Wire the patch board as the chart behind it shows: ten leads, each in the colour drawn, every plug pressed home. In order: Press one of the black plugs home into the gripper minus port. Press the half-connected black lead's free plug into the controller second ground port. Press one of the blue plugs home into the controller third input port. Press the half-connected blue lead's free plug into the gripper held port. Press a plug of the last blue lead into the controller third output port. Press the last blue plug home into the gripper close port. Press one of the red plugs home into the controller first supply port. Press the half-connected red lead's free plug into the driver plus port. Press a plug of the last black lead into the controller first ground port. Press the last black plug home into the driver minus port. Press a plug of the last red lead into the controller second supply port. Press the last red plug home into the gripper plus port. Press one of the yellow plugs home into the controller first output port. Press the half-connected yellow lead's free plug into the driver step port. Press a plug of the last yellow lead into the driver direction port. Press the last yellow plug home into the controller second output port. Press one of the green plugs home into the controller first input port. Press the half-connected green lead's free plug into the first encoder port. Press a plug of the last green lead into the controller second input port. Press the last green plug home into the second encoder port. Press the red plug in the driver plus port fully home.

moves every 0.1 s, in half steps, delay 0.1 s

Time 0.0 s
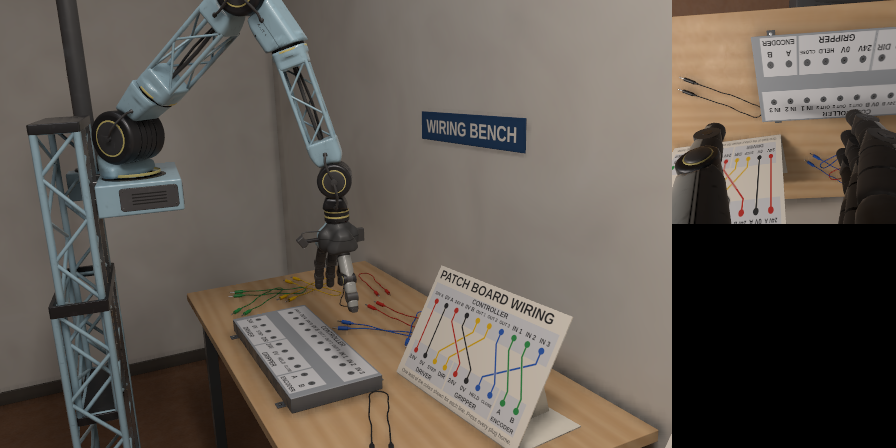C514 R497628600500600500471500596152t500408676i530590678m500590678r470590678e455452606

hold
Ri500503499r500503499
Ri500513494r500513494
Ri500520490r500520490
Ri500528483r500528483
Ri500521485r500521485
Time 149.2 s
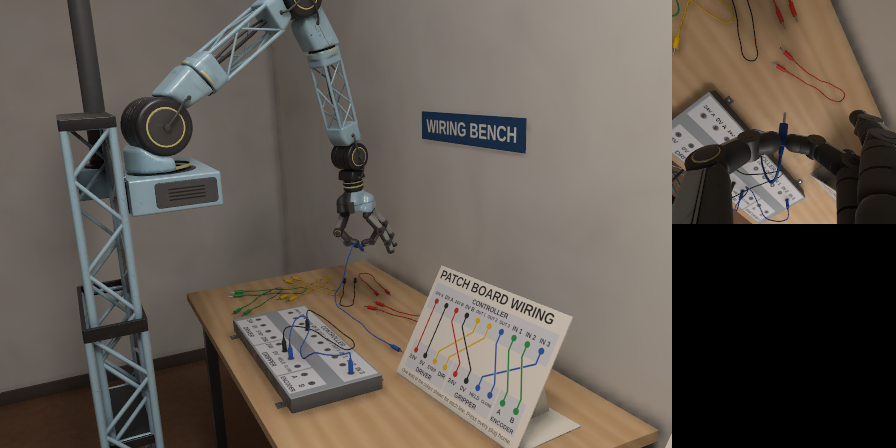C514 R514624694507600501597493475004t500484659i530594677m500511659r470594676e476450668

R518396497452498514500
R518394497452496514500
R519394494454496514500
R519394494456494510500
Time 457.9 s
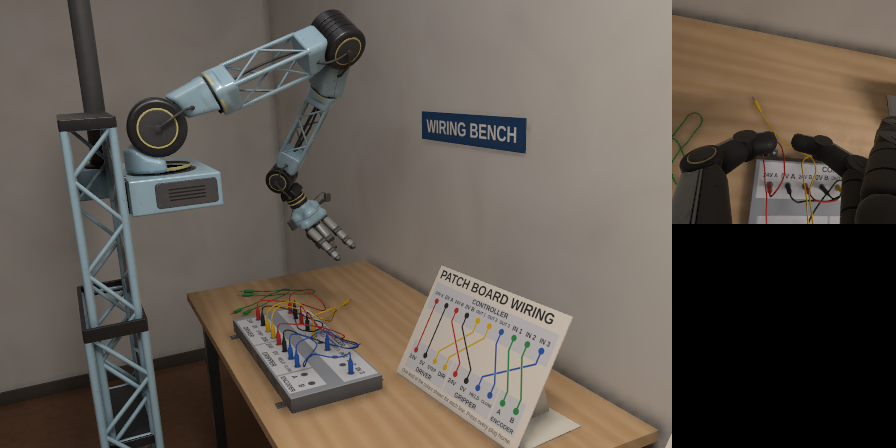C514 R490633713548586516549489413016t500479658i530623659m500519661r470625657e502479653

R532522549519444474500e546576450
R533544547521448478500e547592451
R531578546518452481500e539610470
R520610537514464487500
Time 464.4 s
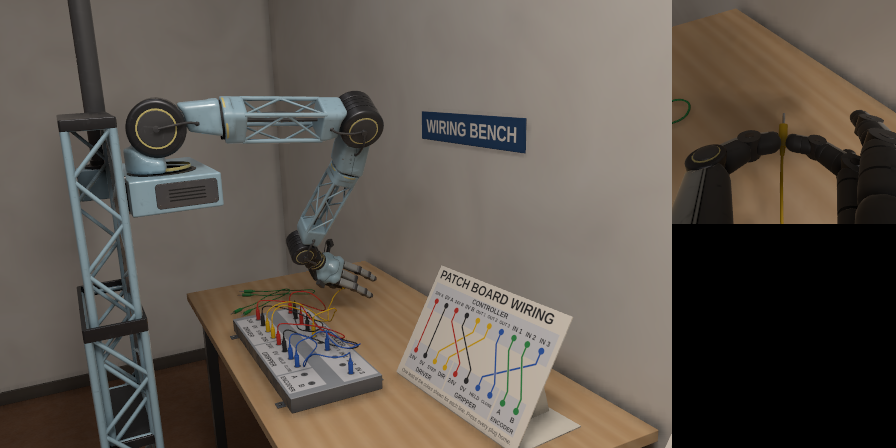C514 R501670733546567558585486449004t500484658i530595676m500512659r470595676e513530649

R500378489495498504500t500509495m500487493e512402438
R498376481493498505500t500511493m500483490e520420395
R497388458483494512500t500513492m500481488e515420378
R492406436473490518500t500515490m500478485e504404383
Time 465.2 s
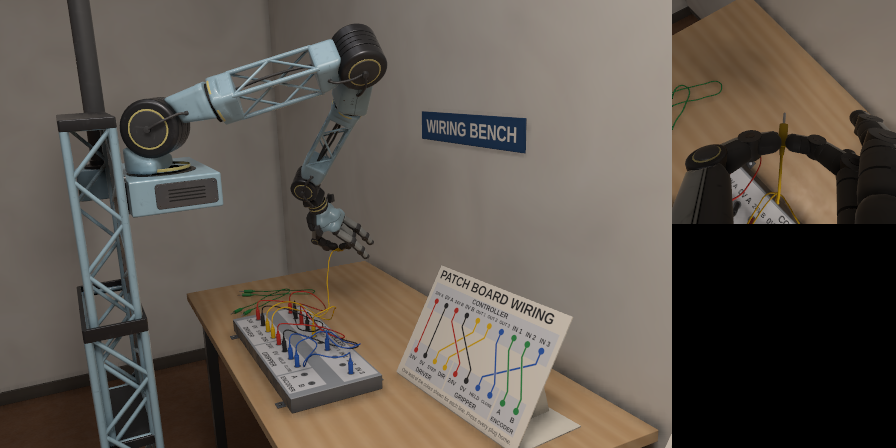C514 R497634714529587540591488460004t500484659i530595677m500512660r470595676e514491619

R488488433466490517500e469416520
R489492435468490516500e458410549
R491494439467490514500e451410567
R492494440467490514500e450422572
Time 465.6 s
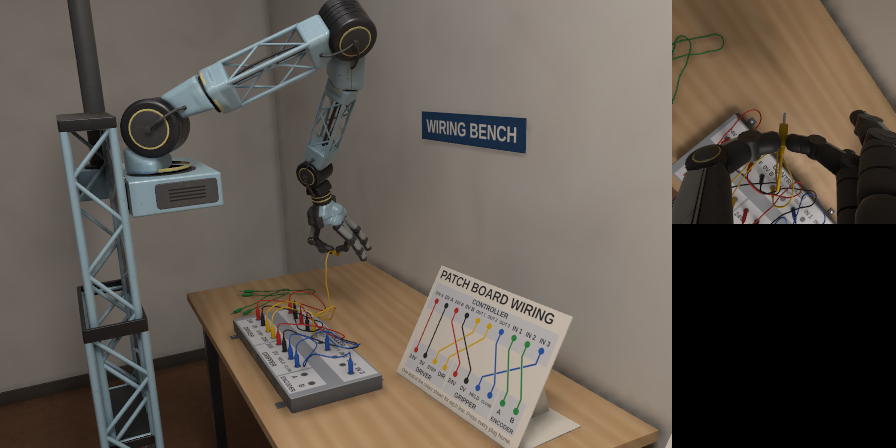C514 R494632698515597518595491470004t500484659i530595677m500512660r470595676e506470624

R491494439464490513500e469454544
R489498435464488511500e495494509
R488500431462488512500e508512494
R487502425458486514500
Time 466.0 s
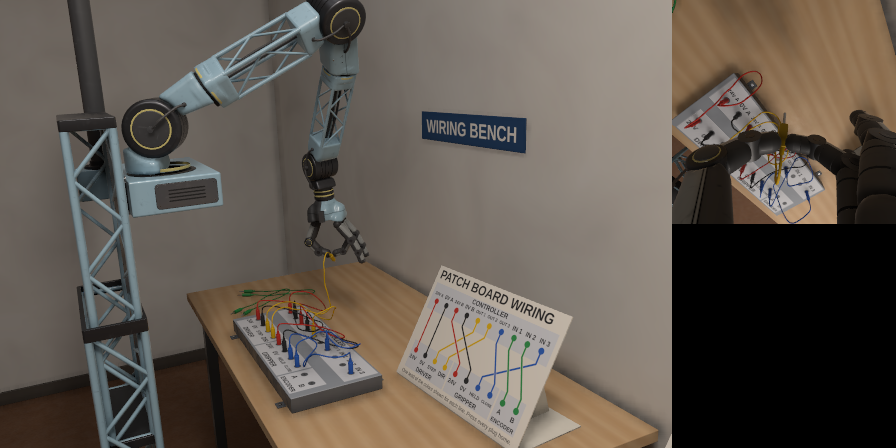C514 R491632684506600495598493479004t500484659i530595677m500512660r470595676e503466628

R481508406445482515500
R476514384434478513500
R474522374427476512500
R475532378430476509500
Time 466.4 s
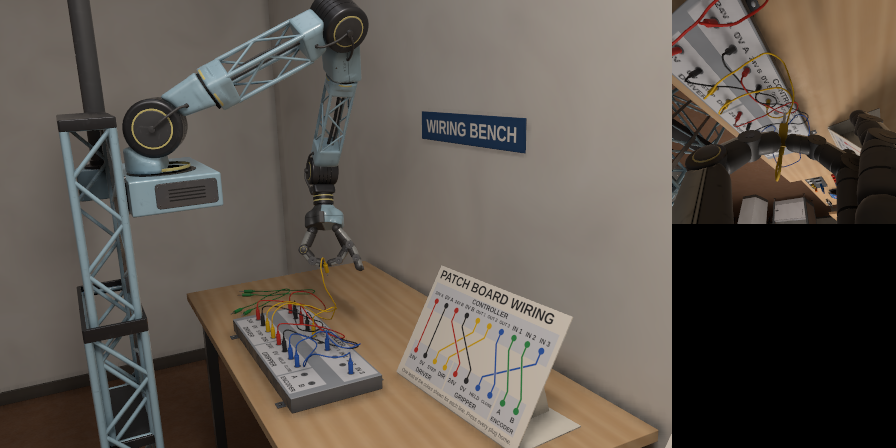C514 R487634660500589455600497495004t500484659i530595677m500512659r470595676e505473637

R476556390439478505500
R481580412453482503500
R488600442470490500500
R493604468484494498500
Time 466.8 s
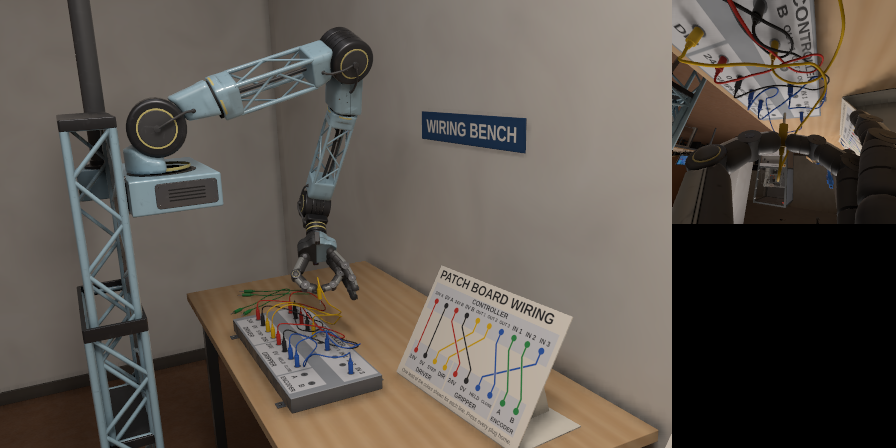C514 R483646643504571430600501507004t500484659i530595677m500512659r470595676e507489651

R495592485
R498570494
R498546496
R499528498
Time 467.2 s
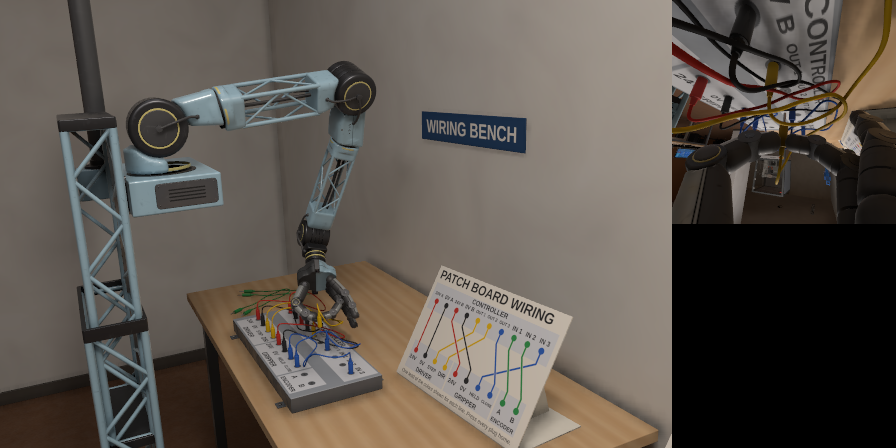C514 R482663640505567426600501508004t500484659i530595677m500512659r470595676e509510658

R500512500m500477484
Rt500513491i500498501m500481488r500498501
Rt500510493i500496501m500486492r500495502
Rt500508495i500497501m500489494r500497501
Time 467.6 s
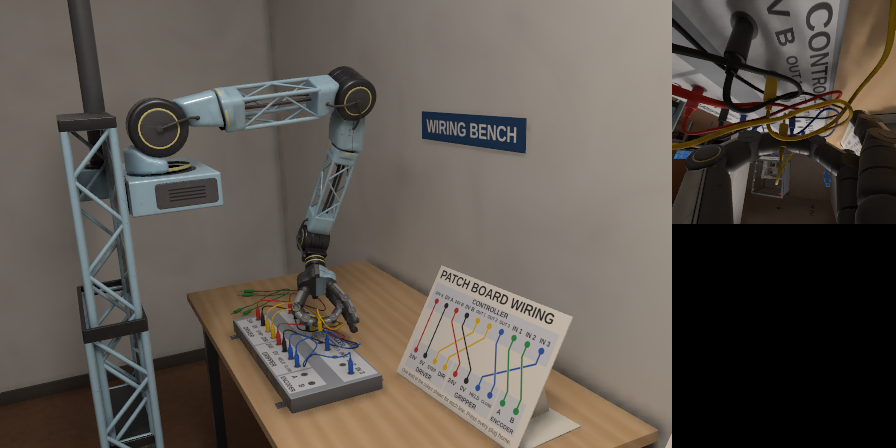C514 R482666640506568427600501509004t500484659i530593677m500512660r470593677e509513659

R500500500i500499500r500499500
Rt500508494i500502499r500502499
hold
hold
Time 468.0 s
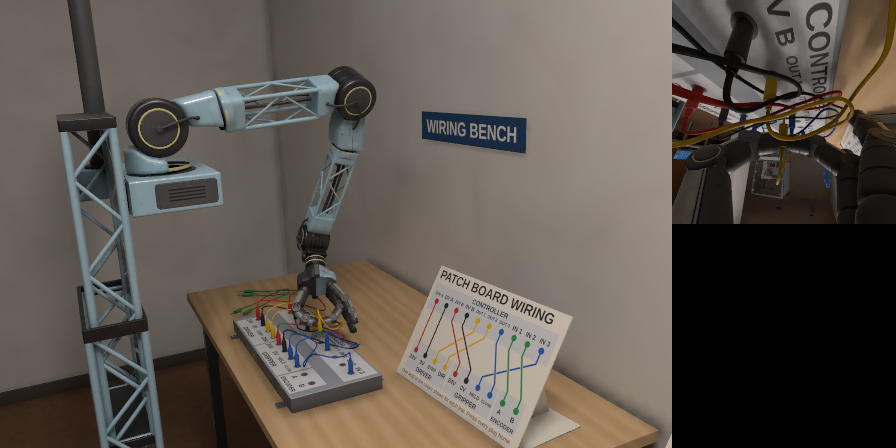C514 R482666640506568427600501509004t500484659i530592677m500512660r470592677e509513659

hold
R499504503498500501500
R500506504
R499508507498500501500
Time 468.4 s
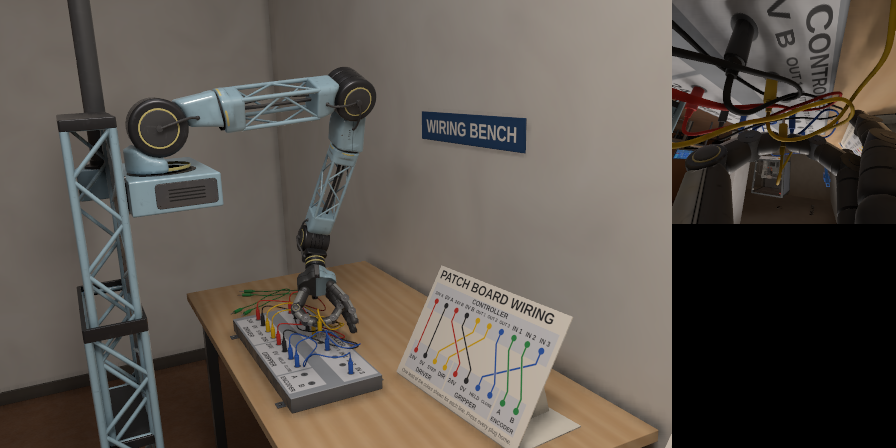C514 R482666640506567426600501509004t500484659i530593677m500512660r470593677e509513659

R501508506498500501500
R500510504
R501510502
R500510500
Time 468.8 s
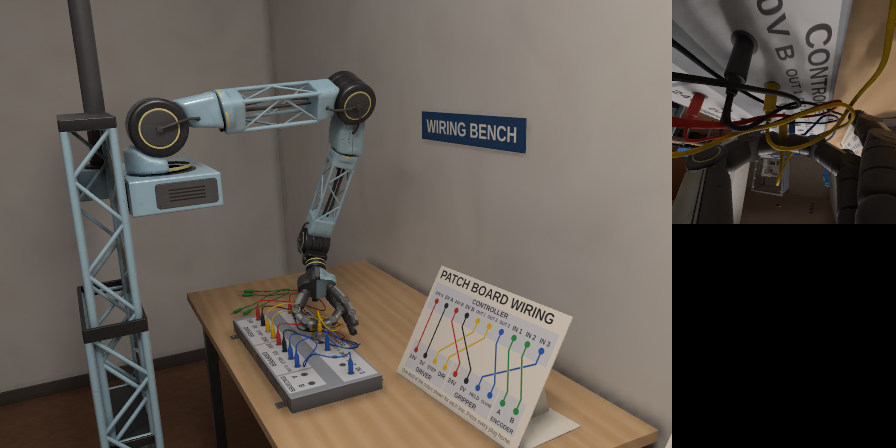C514 R482668641505567426600502509004t500484659i530593677m500512660r470593677e508516660

R500510500
R500510500
R500510500
R500510500
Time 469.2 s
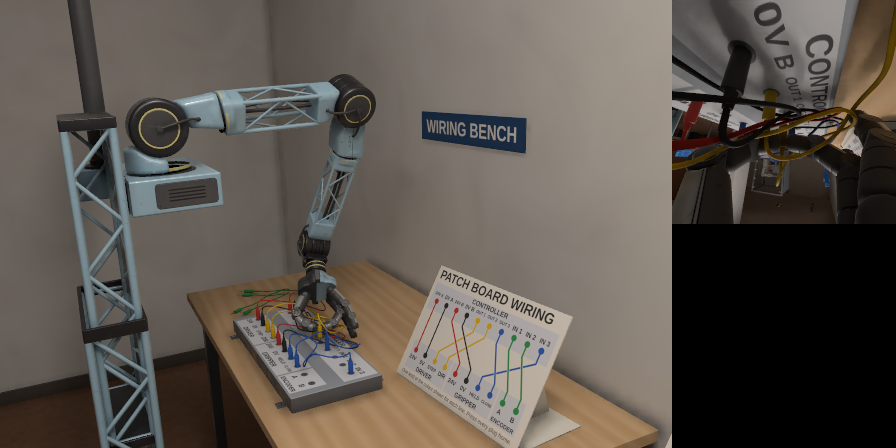C514 R482671641505567426600502509004t500484659i530593677m500512660r470593677e508518661

R500508500
hold
Rt500509495i500501499m500488494r500501500
Rt500510494m500486492
Rt500509495i500501500m500488493
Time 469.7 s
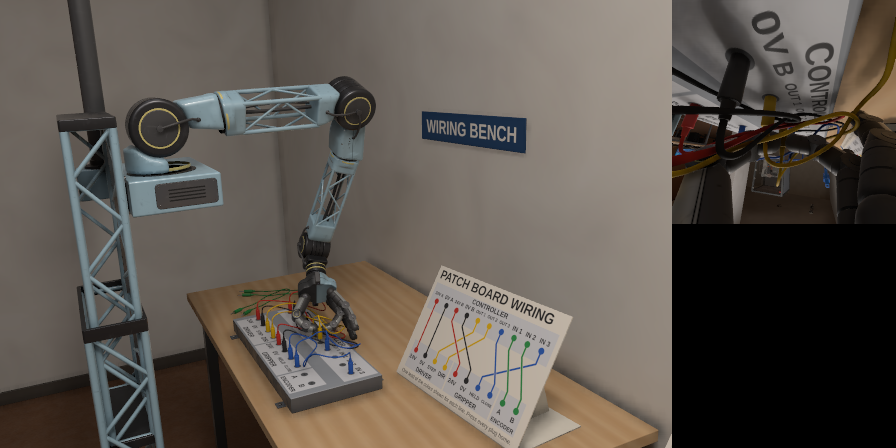C514 R482672641505567426600502509004t500484659i530593676m500512660r470594676e508519661

R500502500t500512493i500501500m500484491
R500506500t500511493m500485491
R499508498t500513492m500482489
R499510498t500515491m500479487
R500510500i500501500r500501499
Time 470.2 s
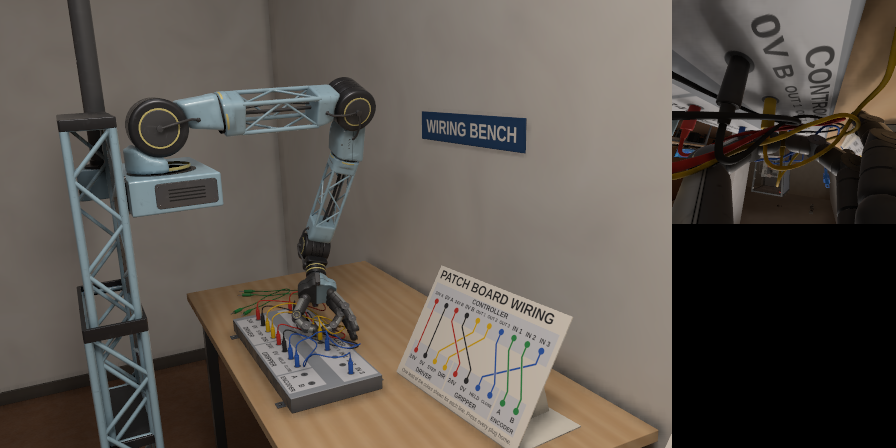C514 R482673641505567426600502509004t500484659i530595676m500512660r470594676e508520661

Rt500509494i500510495m500487492r500511495
R499502498t500500498i500520489m500499498r500520489
Rt500495499i500519489m500506500r500518489
R500500496i500516489m500507501r500516489
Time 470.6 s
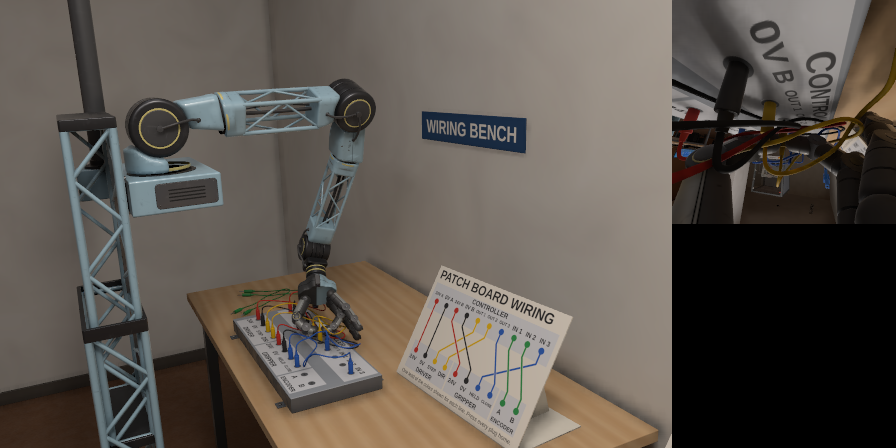C514 R482673641505567426600502509005t500483658i530612667m500513659r470611668e508521661

R501500493t500494500i500513490m500507501r500514489
R501500493t500498500m500503500
R500502491m500501500
R500502491t500505500i500502498m500497500
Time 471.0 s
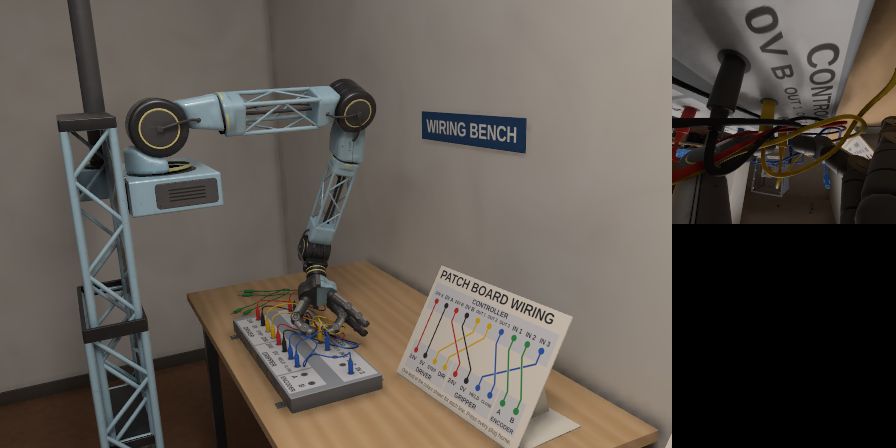C514 R482674640505567426600502509016t500479658i530624658m500519660r470623658e509521661

Rt500506500m500495500
R499502498
Rt500499500m500495500
R502504499t500500499m500498499
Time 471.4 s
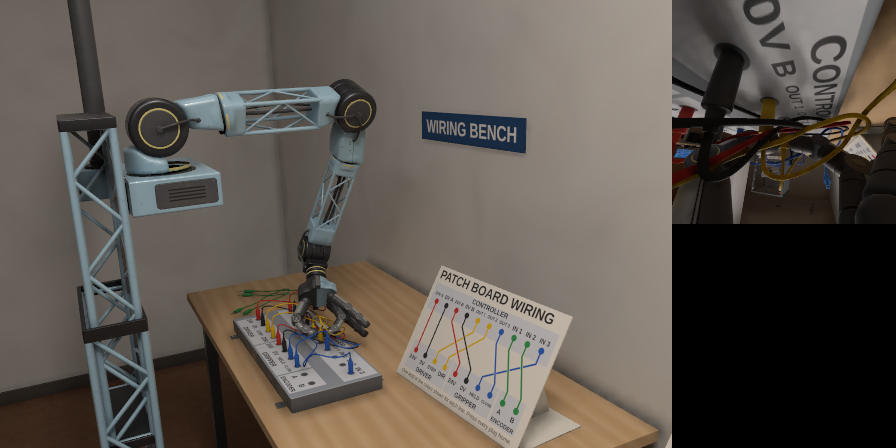C514 R482674639505567426600502509009t500483658i530625657m500515660r470624657e509521660

R502506499t500507496i500495504m500487493r500496504
R500510500t500515491i500493506m500478485r500493506
R500512500t500518490i500493506m500473482r500493506
R500514500i500492506m500474483r500492506
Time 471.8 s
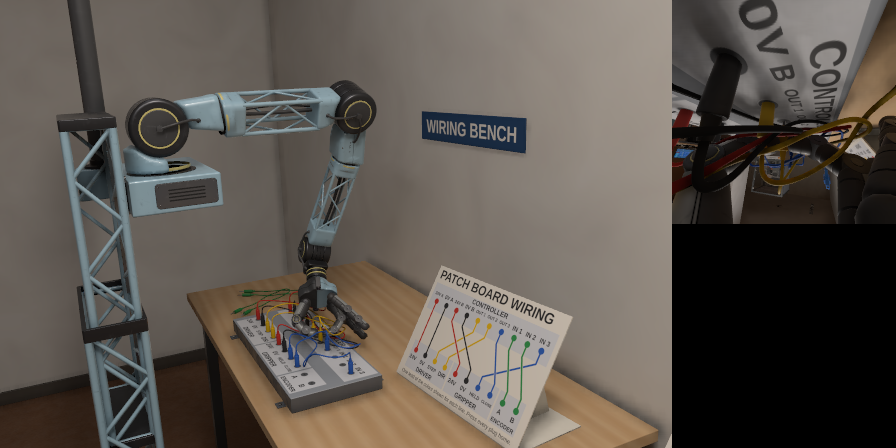C514 R482675639505567426600502509005t500484656i530620661m500513658r470620661e509522660

R500516500i500492506r500492506
R501518502i500492506r500492506
R501520502i500492505r500492505
R501518502i500492505r500492505
